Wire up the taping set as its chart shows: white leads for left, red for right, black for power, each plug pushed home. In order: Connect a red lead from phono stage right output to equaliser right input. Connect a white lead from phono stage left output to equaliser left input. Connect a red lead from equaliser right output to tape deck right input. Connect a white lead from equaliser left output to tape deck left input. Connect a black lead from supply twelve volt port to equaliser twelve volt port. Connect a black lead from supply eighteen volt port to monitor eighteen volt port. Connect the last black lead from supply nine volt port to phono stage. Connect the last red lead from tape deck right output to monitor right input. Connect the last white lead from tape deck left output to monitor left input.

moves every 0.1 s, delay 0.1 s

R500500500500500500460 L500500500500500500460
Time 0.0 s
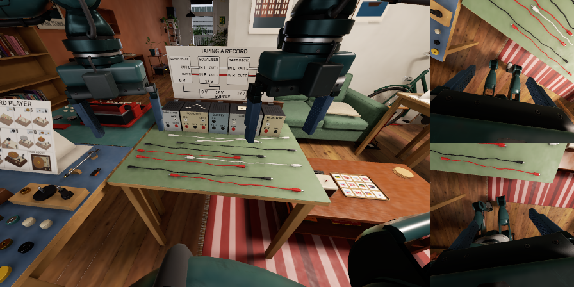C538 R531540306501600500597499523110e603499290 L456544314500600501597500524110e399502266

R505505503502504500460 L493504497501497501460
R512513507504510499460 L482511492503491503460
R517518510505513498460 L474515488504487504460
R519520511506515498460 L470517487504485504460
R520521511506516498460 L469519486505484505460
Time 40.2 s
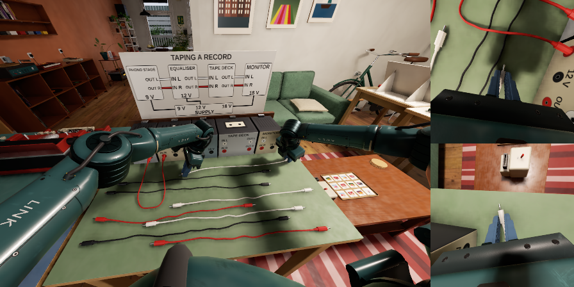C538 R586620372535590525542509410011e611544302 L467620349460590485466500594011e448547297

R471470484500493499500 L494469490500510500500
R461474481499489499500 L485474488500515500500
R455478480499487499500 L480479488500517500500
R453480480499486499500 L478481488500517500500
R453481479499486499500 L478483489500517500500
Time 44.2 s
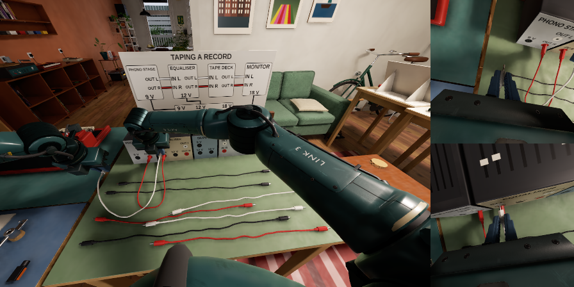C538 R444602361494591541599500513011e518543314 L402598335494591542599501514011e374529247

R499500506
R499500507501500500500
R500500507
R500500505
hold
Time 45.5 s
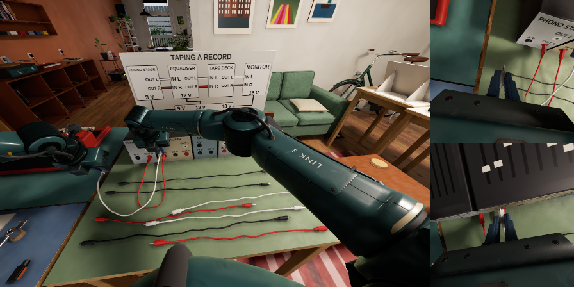C538 R444602364495591541599500513011e516544313 L402598335494591542599501514011e374529247

R500501512
R499501514
R500501513
R501500510503500501500
R501500508502500501500
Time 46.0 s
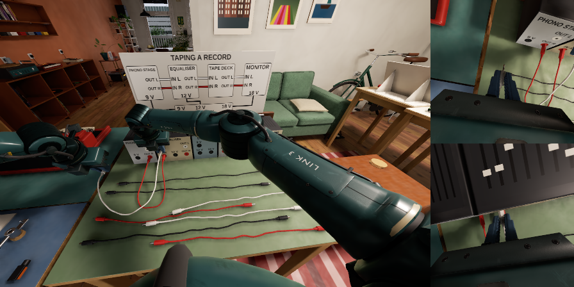C538 R443602365495592539599499513011e514544313 L402598335494590542599501514011e374529248

R502500507
hold
hold
R502500504502501500510
R503498500 L500501501
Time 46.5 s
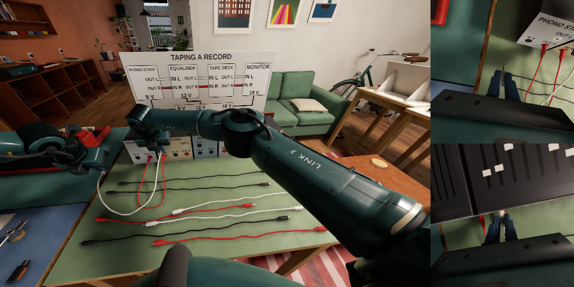C538 R444602364495592539599500514011e515544313 L402598335494591542599501514011e374529247

R503487494 L503501502
R504477485 L506500503
R514477477500504500500 L507499504
R526486470500508500500 L507499505
R538498471500512500500 L509499505
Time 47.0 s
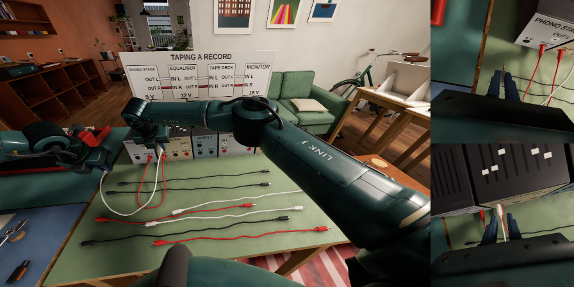C538 R447594358496591541599500510021e522538316 L404599336494591542599501514011e375529249

R545508475499515499500 L510500506
R545511478499518499500 L511500507
R541511480500519499500 L513500508
R538509482500519499500 L513500508
R536509483499519499500 L513500508
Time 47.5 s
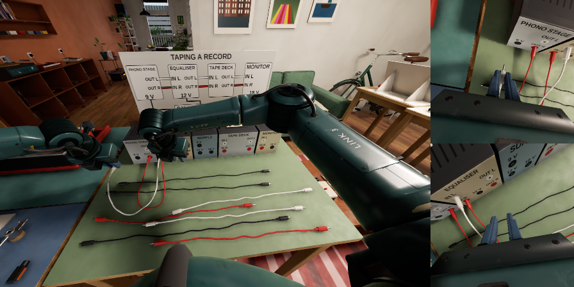C538 R469596345508591541598500482021e540534322 L410598340494591542599501514011e377528255

R534509483499519499500 L513499508e509495513
R532508484499518499500 L513499509
R531507484500518499500 L513499509
R531507484500519499500 L513500508
R531507484500519499500 L513500508
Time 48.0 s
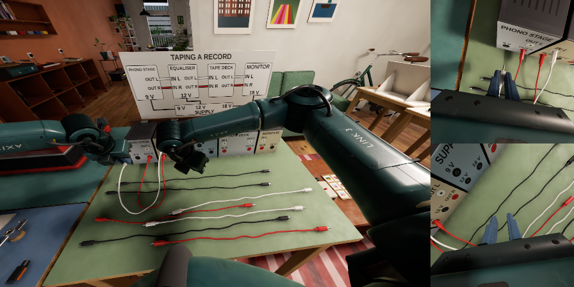C538 R488601336522591536586499449021e549536324 L417598345494591542599501514011e382526262

R531506484500518500500 L513500509500500499500
R531507484499518500500 L513500509
R531507484499518499500 L512501509
R531507484500518499500e518496499 L511502510
R530507484500518499500e516490498 L510502511
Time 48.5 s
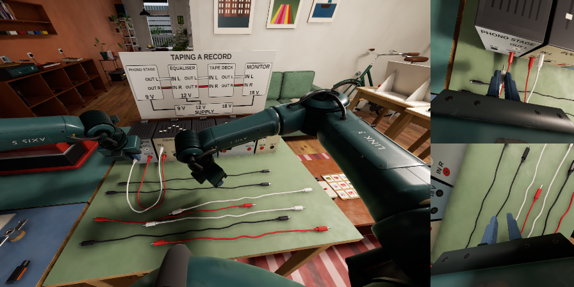C538 R507605327535590525561499421021e562537324 L425599351494591542599500514011e388527269

R530506484500519499500e520498498 L508502510
R530507484500519500500e522505497 L506503510
R529509484500518500500 L503504509
R527510484499518499500 L500504508
R525512486499517499500 L499503507
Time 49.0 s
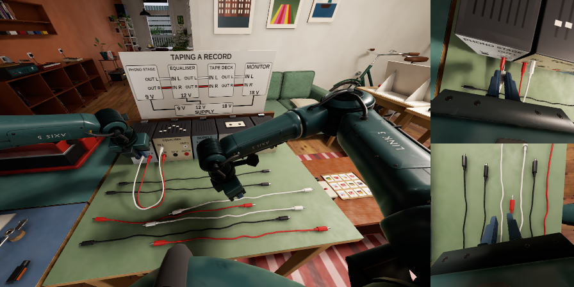C538 R522608319541590514533500406021e571538323 L428600356494591542599500514011e391528273

R521514488500515499500 L499503506
R512509493500509500500
R503503498500503500500 L499501501
R500500500
hold
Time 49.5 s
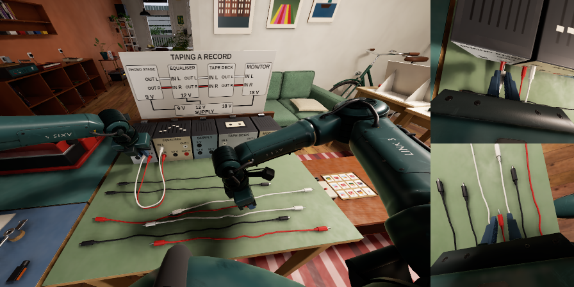C538 R531613314544590505512500401021e578541321 L427601358494591542599500514011e392529275

R500500500
L500500501
L500499502
L501499503
L500499504
L500500505
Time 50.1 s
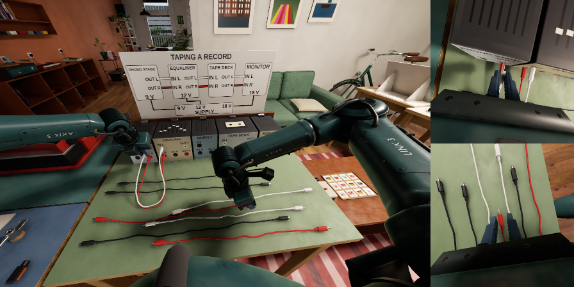C538 R531613314544590505512500401021e578541321 L427601359494591542599500514011e392529275

L500500505
L500500505
L499500505
L499500505
L499500506
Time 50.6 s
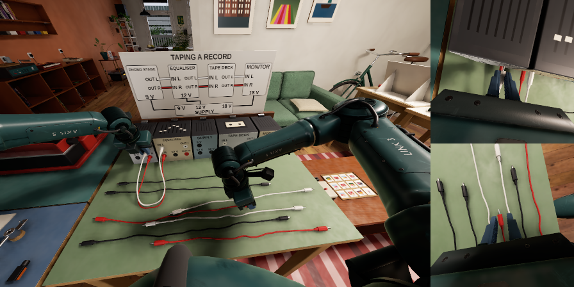C538 R531613314544590505512500401021e578541322 L427601362495591541599500514011e394530277

hold
L499500503500500500500
hold
hold
hold
L499500504
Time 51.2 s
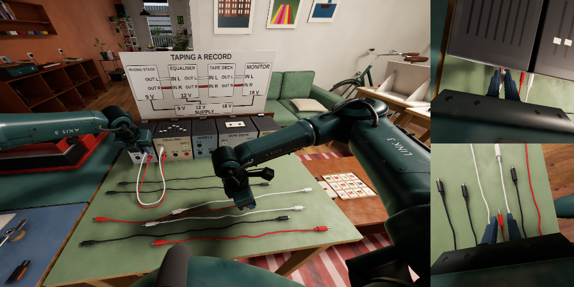C538 R531613314544590505512500401021e578541322 L427601363495591541599500513011e394530277

L499500505
L499500507
L499500509
L498500510
L498500511
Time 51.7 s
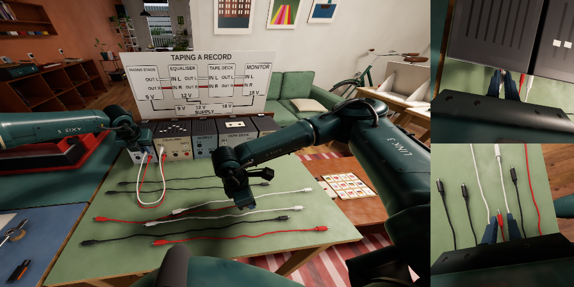C538 R531613314544590505512500401021e578541322 L427601364495591540599500513011e395531278

L498500511
L498500512
L498500511
L498499509502500500500
L498499507
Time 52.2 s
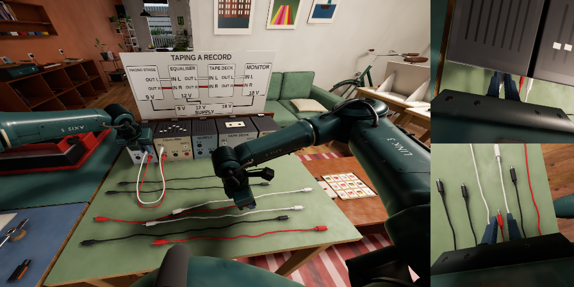C538 R531613314544590505512500401021e578542322 L427601365495592538599500514011e396531280

L498499506
hold
hold
L499499503502500500510
L499497500
L499486493
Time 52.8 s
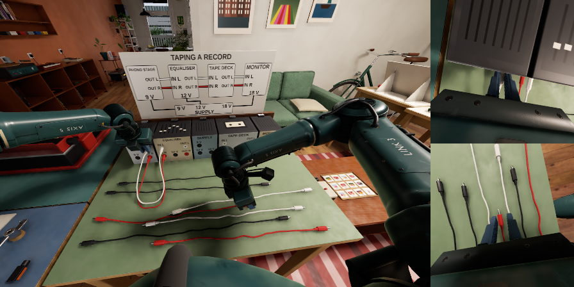C538 R531613314544590505512500401021e578541322 L427601364495592539599500513014e396531279

L499476484501499501500
L498479471500495501500
L493489461500489500500
L489501460500485500500
L488510465500482501500
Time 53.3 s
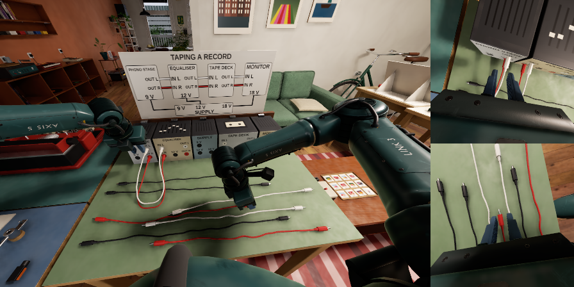C538 R531613314544590505512500401021e578541321 L425593352491591540598500522021e389525270

L488513470500481501500
L489511473500481500500e495496492
L489509474500481500500e496498494
L491508476500481501500e495502495
L491509476499481501500e497502497
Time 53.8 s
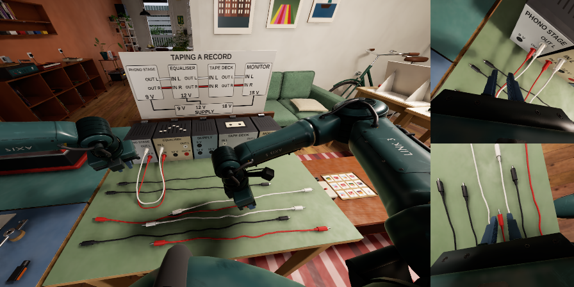C538 R531614314544590505512500401021e578542322 L419599334476591534582500557021e384524263

L491509477500482500500e497501496
L491508477500482500500
L491508476500481501500
L491508477500481501500
L491508477500481500500
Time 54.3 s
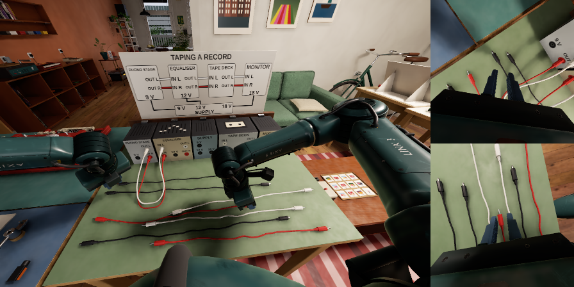C538 R531614314544590505512500401021e578542321 L414603321465590524557501582021e382525261

L491508476500481500500
L492509476500481501500
L492510477500481501500
L492511478500482500500
L493514479500482500500
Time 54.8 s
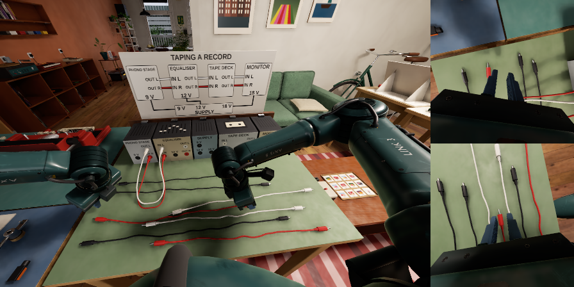C538 R531614314544590505512500401021e578542321 L410608308458590510524500597021e380529259

L494516481500484501500
L497510489500490501500
hold
L500500500
hold
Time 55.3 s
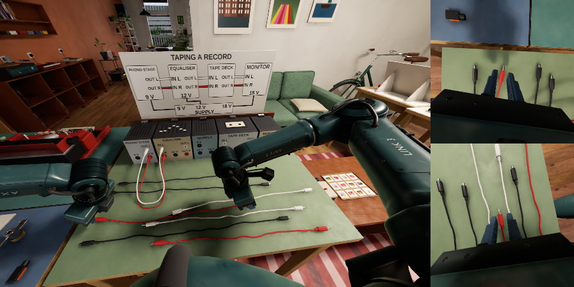C538 R531614314544590505512500401021e578542321 L408613302456590502505500600021e379531259

R499502500 L500502500
R497509503500501501500 L500510501500500499500
R494517506500502502500 L500518502500500498500
R495518504 L500518502
R498514501500501501500 L500513500500501499500
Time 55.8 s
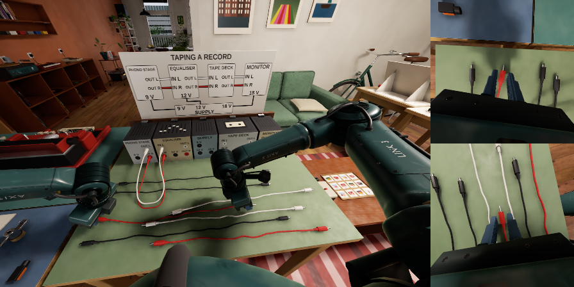C538 R529619316543590504510500401021e576545322 L408619302458591502504500600021e379534260

R500507500 L501506500
L500502500500500500500
hold
R500501500500500500479 L500502500499500500479
hold
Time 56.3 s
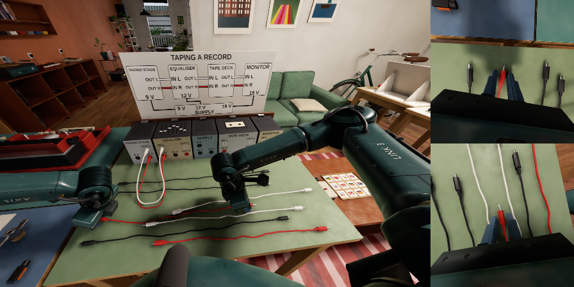C538 R529621316542591504509500400021e576546322 L408621302458591502505500600018e379535260

hold
hold
hold
hold
R496486501500497500500 L506487500500501499500
R493472502500494500500 L513473502500504499500
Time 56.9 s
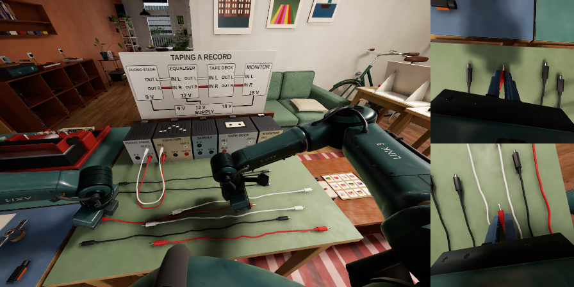C538 R529621316542591504509500400011e576546322 L408621303458591502505500600011e379535261

R493468504500489500500 L519468507500510500500
R496472506500484499500 L523470510500515501500
R497476507500482499500 L525474511500517500500
R498478508500482500500 L524477510499517500500
R498480508500482500500 L523478510500518500500
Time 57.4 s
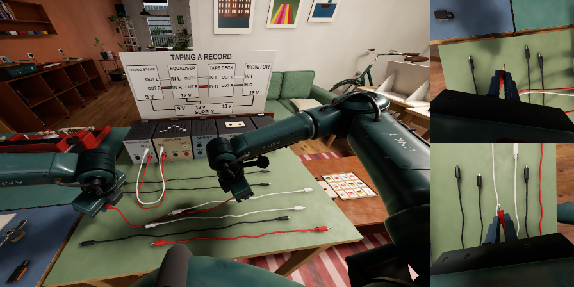C538 R526606318540591514532500405011e576537322 L419605306460591511526500597011e382528263

R498481508500482500500 L523479510500518500500
R498481508501481500500 L523480510500518500500
R498483509501481500500e507486495 L524480512500517500500e510486507
R497486510500482500500 L524482514500517499500e511487507
R497487512500482500500 L525484516500518499500
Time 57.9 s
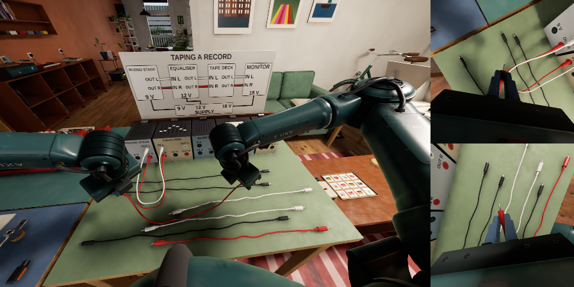C538 R524595324532591528566500425011e580529319 L433593313466591525559500581011e389519267

R496490514500482500500 L526488519500518500500
R495493516501482500500 L526491524500517500500
R495497518501482500500 L527496529500517500500
R494500520500481500500 L528500533501518499500
R493505524500481500500 L529502536501518499500
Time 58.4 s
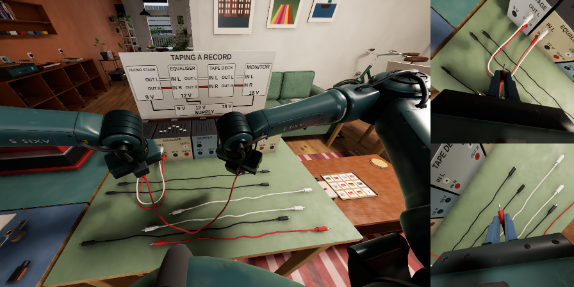C538 R522591331522590536586500449011e584528318 L446588325475591533581501559011e395518274

R493509527501482500500 L529504537500518499500
R493513529501482500500 L529506538500518500500
R491515530500481501500 L528507538501517500500
R490516531500481501500 L527514538501516499500
R491518531501482500500 L523524536501515499500
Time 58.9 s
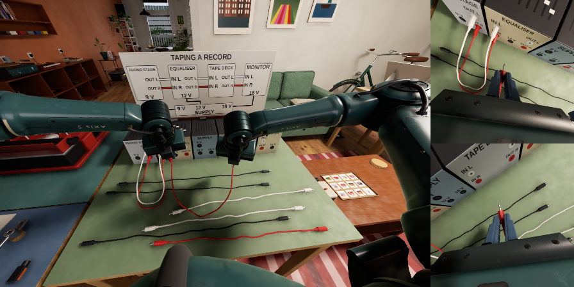C538 R517597348506591542599500486011e587533317 L463591347489591540597500526011e409525286

R491522533501482500500 L513536528501509500500e519522514
R491524535500483500500 L504543520500504500500e515524511
R493526530500489500500 L500539517
R495525522e490511505 L498530515
R498516511501499501500e493504503 L498516509
